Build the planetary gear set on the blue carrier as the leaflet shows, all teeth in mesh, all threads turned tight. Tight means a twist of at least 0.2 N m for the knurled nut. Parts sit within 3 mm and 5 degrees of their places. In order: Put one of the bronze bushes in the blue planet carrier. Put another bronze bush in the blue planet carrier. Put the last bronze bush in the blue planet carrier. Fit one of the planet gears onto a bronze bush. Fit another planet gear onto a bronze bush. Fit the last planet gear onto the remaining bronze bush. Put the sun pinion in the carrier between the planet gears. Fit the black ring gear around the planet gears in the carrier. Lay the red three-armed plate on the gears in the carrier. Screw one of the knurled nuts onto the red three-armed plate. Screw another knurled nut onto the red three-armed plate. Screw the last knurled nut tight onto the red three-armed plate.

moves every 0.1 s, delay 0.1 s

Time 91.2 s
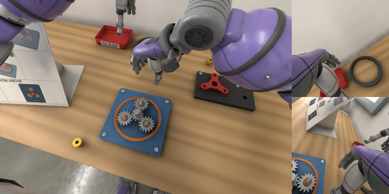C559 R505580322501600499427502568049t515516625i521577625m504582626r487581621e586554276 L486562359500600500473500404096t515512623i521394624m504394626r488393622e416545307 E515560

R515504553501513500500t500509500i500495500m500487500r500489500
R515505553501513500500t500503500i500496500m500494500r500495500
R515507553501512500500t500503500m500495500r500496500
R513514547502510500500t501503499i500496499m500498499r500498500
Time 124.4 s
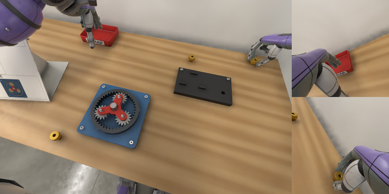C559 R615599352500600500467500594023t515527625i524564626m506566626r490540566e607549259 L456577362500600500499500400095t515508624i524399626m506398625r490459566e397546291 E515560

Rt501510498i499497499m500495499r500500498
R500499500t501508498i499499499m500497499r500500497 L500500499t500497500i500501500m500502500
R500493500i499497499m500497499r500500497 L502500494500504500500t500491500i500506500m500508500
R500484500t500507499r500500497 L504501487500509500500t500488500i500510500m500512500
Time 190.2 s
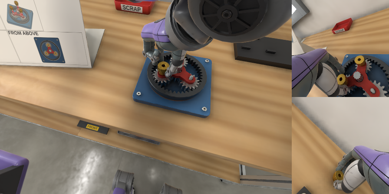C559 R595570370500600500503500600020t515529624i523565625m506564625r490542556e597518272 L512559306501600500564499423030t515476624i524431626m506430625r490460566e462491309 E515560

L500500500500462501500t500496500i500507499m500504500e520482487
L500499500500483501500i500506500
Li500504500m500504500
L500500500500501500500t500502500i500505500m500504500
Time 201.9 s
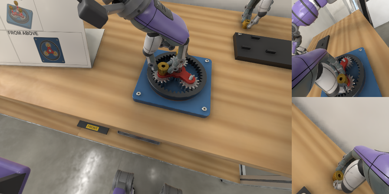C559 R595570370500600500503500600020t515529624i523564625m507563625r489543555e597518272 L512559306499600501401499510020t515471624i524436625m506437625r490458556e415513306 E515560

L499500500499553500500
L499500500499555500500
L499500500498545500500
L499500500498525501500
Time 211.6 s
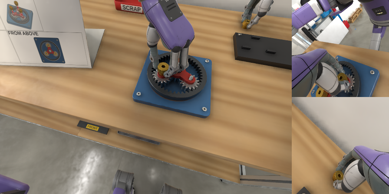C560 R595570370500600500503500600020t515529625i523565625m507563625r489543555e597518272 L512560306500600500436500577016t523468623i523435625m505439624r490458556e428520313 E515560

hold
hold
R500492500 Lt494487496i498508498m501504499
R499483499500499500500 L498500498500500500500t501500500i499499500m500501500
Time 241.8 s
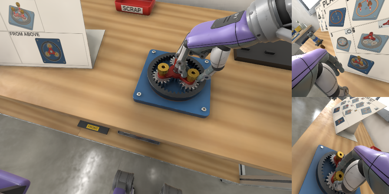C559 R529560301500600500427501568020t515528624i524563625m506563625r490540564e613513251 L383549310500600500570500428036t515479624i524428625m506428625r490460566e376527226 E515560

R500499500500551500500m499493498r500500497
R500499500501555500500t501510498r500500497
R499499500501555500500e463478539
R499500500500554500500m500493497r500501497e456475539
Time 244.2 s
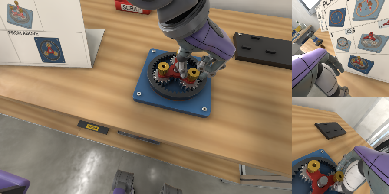C559 R529559301500600500598500522027t513525624i524567625m506567626r490543556e568482275 L383548310500600500570500428036t515479624i524428625m506428625r490460566e376527226 E515560

R499500500500460500500m500504499r500499505
R500501500500468501500t502506500i500496500m500494499r500497509
R500501500500482500500t501506500i500496500m500495500r500498507
R500501500t501505500i500496500m500495500
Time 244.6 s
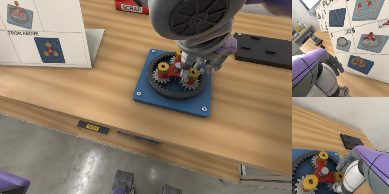C559 R529559301500600500578500562024t515527624i524566625m507565625r490540565e578486273 L383548310500600500570500428036t515479624i524428625m506428625r490460566e376527226 E515560

Rt500499500i500496500m500495500
R500501500i500496500m499500500
R500501500500502501500i500495500m500501500
R500501500500506501500t501504499i499499499m500498499
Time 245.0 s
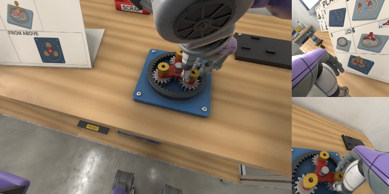C559 R529560301500600500579500562023t514526624i524563626m506565625r490540566e578486273 L383548310500600500570500428036t515479624i524428625m506428625r490460566e376527226 E515560

R500500500500512500500t502514497i499495498m500492498r500500498
R500500499500517499500t502515496i499494498m500491497r500500497
R500500500500520500500t502516496i499492498m500491497r500500497
R500500500500520500500t503519494i498491497m499490496r500500497
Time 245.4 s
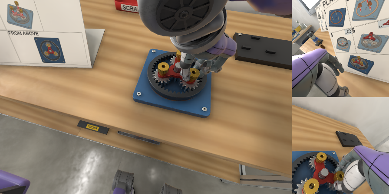C559 R529560301500600500590500543019t513529624i524562625m507564625r490540563e574486275 L383548310500600500570500428036t515479624i524428625m506428625r490460566e376527226 E515560

R500500499500520500500t505522493i498490497m499488495r500500497
R500500499500520500500t507525491i498489496m499486494r500500497
R500500499500521500500t508527490i497488496m499485493r500500497
R500500499500520500500t509529489i497487495m499484492r500501497
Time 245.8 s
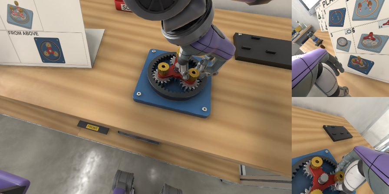C560 R529560301500600500599500516018t511529624i524561625m507564625r490540559e570487277 L383548310500600500570500428036t515479624i524428625m506428625r490460566e376527226 E515560

R500500499500521500500t509528489
R500500497499520500500m499483492e488490498
R500500497499520500500i498489496r500501499e477472489
R500500497500517500500e474470487
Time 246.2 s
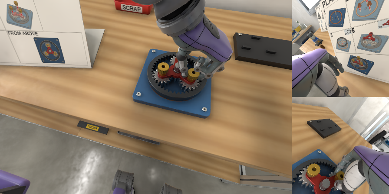C560 R529560302500600500599500486017t513530624i524560624m508565625r490541557e564482276 L383548310500600500570500428036t515479624i524428625m506428625r490460566e376527226 E515560

R500499497500509500500
Rt509527489m497481491r499501499
hold
hold
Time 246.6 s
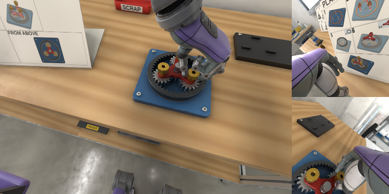C560 R529560302500600500598500479017t513530623i525560624m506565625r489543556e561479274 L383548310500600500570500428036t515479624i524428625m506428625r490460566e376527226 E515560

Rt505516495i498494498m500490496
R500500498500497500500t500501500i500499500m501500501
R500500498499483500500t499499500i500500499m501502501r501500500e511505501
R500500498499469500500t499499500i500501500m501502500e523514504
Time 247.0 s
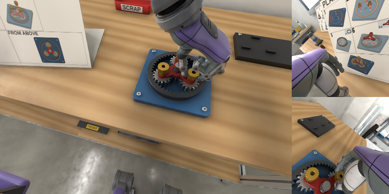C559 R529560301501600500599499489021t513528624i526562625m506566626r489543556e562479275 L383548310500600500570500428036t515479624i524428625m506428625r490460566e376527226 E515560

R500500499500462501500t499499499i499501499m501503499
R500500499500459501500t499498500i499501500m501503500e528514499
R499500500500459500500t501495500i499507500m500505500r500498504
R500500500500462500500t503501501i498503501m499497500r500497510
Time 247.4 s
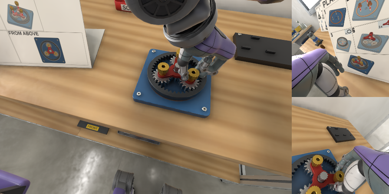C559 R529560301500600499590500544027t512525624i525565625m508570626r490542557e573485275 L383548310500600500570500428036t515479624i524428625m506428625r490460566e376527226 E515560

R500500500501476500500t503505501m499494500
R500500500501490500500t502505500i499501500
R500500500500499500500i500501500m500495500
Rt501507498i500497499m500497498
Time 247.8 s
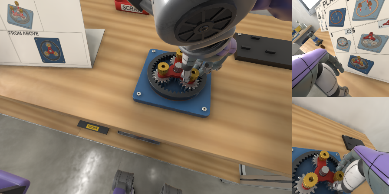C559 R529560301500600500578500563024t515527625i523568625m507565626r490540566e578485273 L383548310500600500570500428036t515479624i524428625m506428625r490460566e376527226 E515560

R500500500500502500500t502518495i499490498m499492496r500501498
R500500500500503500500t503529490i498485496m499487494r500500497
R500500501500509500500t503531488i498486496m499485494r500500497
R500500501500516500500t503527490i499489497m499487495r500500497
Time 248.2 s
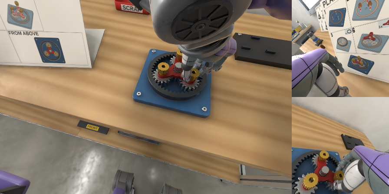C559 R529560301500600500582500558019t514530624i523564625m506564625r490540563e576485273 L383548310500600500570500428036t515479624i524428625m506428625r490460566e376527226 E515560

R500500500500520500500t503521493i499492498m499489496r500500497
R501500500500520500500t504523492m500488495r500500497
R501500500500519500500t505521493m500489495r500501497
R501500500500520500500t506522492i499492497r500501497
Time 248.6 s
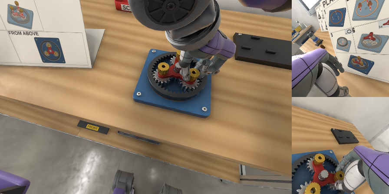C559 R529560301500600500595500532018t511530624i524563625m506564625r490541559e572486276 L383548310500600500570500428036t515479624i524428625m506428625r490460566e376527226 E515560

R501500500500520500500t508525491i498491497m499487495
R500500500500520500500t510528489i498489496m499485494r500501498
R500500499500520500500t512530488m500485493
R501500499499520500500r500501499e491497501
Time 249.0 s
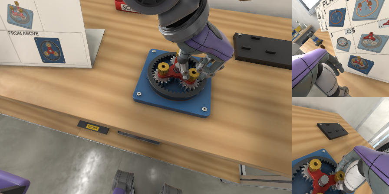C559 R529560301500600500600500504017t508531623i524561624m506565625r490542556e569487278 L383548310500600500570500428036t515479624i524428625m506428625r490460566e376527226 E515560

R500500499499520500500t514529488m499484492r500501499e482481494
R500500499500519500500e475470487
R500499499500513500500t516529488i497490496
Re493491495
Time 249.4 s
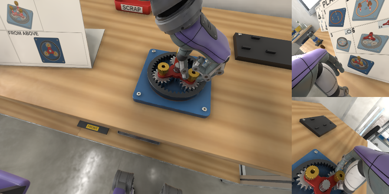C559 R529560301501600500598499480015t508533623i525563625m505562624r490543555e561479275 L383548310500600500570500428036t515479624i524428625m506428625r490460566e376527226 E515560

Rt516528489i496485495m500487495
hold
Rt513522492i497489496m500491496
Rt505508499i500496499m500497499
R501499501501500500500t500499500i501500500m500501500
Ri501501500
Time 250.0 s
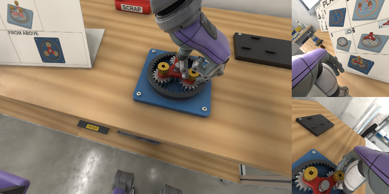C559 R529560301500600499598499479017t508531624i524564625m505563625r490543555e560478274 L383548310500600500570500428036t515479624i524428625m506428625r490460566e376527226 E515560

R500498501t501499500i500502500m500502500
R500492501t501499500i500503500m500502500e506502500
R502485502500498500500m500502500e512503499
R512484507500490500500t503491500i500508500m500508500r500499503e519500495
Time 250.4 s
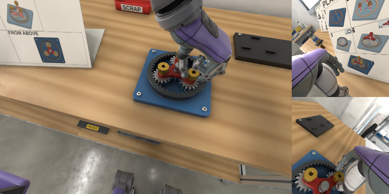C559 R529557301500600500598500479022t508528624i525566625m505565625r490543555e562479274 L383548310500600500570500428036t515479624i524428625m506428625r490460566e376527226 E515560

R523486512500481500500t506485500i499513500m500514500r500497506e528499490
R530490515500475500500t505482500i499517500m501517500r500498508e539507490
R532494516500473500500t503488500i499511500e542510488
R532496516500471500500i500505500r500500504
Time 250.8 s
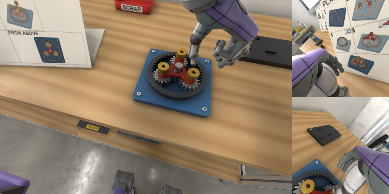C559 R539552306500600500600500508054t513512624i524582625m506581625r490540562e577481270 L383548310500600500570500428036t515479624i524428625m506428625r490460566e376527226 E515560

R530497515500471500500t501499500e541512482
R529497515500471500500t501500501r500500502e543518481
R529498515500471500500e544524479
R529497515500470500500e543527476
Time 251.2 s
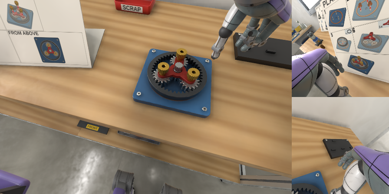C559 R552551313500600500587500549060t515509624i524584625m506584625r490540566e595488261 L383548310500600500570500428036t515479624i524428625m506428625r490460566e376527226 E515560

R529497514501471500500e540531474
R530497515501471500500e537533472
R531498516500471500500e532533472
R531497516500473500500
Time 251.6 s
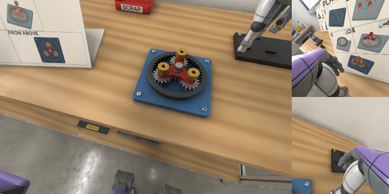C559 R565549319500600500559500581060t515509625i524584625m506584625r490540566e611501250 L383548310500600500570500428036t515479624i524428625m506428625r490460566e376527226 E515560

R530497515501476500500
R524497512501481500500
R517498508500487500500
R509499505500493500500
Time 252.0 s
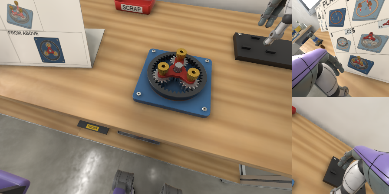C559 R576548325500600500530500595060t515509625i524584625m506584625r490540566e616507242 L383548310500600500570500428036t515479624i524428625m506428625r490460566e376527226 E515560

hold
hold
hold
hold
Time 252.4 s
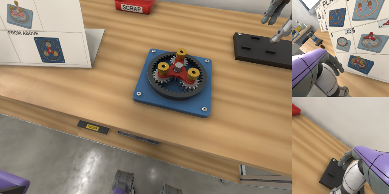C559 R578548326500600500527500596060t515509625i524584625m506584625r490540566e617507242 L383548310500600500570500428036t515479624i524428625m506428625r490460566e376527226 E515560

hold
hold
hold
hold
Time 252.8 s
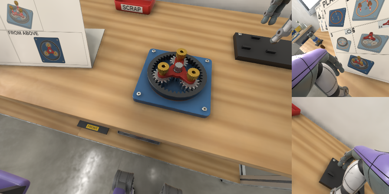C559 R577548326500600500527500596060t515509625i524584625m506584625r490540566e617507242 L383548310500600500570500428036t515479624i524428625m506428625r490460566e376527226 E515560

hold
hold
hold
hold
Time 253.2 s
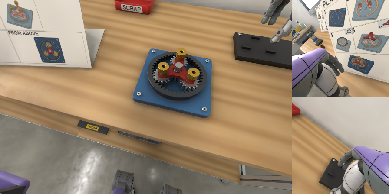C559 R577548326500600500527500596060t515509625i524584625m506584625r490540566e617507242 L383548310500600500570500428036t515479624i524428625m506428625r490460566e376527226 E515560

done
